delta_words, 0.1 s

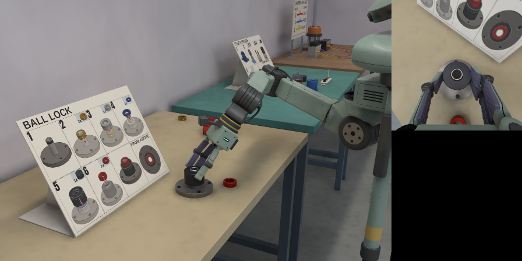R 5 499 1117, -57 81 -14, -25 0 97, 57. Base. Camera 1423, 0 32 95, 100 0 0

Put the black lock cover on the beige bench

R up 27 away 1 tipaway 0 close 9 B500500500
